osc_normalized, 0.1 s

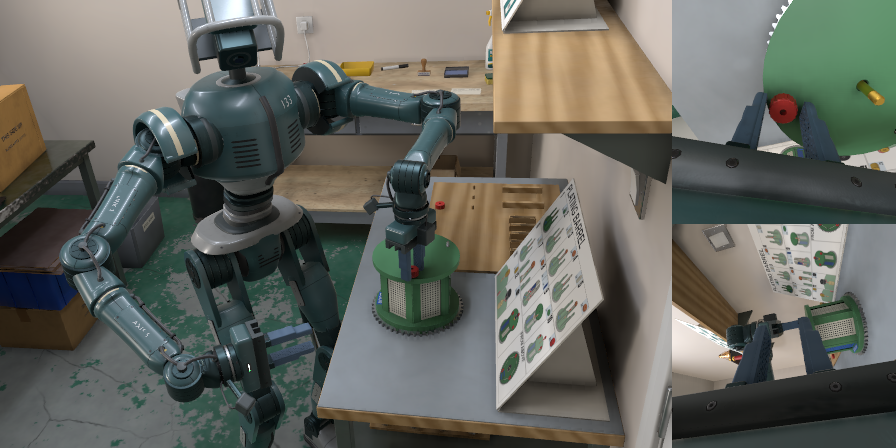R 565 -239 186, 27 96 -1, -1 -1 -100, 30. L 510 66 155, 0 0 -100, -20 98 0, 35. Base. Camera 1310 -680 905, -71 50 -50, 62 78 -8

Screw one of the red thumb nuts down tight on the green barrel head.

[0.000, 0.000, 0.000, 0.000, 0.000, 0.000, 0.46, -0.001, 0.000, 0.003, -0.001, 0.000, 0.325, 0.37, 0.000, 0.000, 0.000]
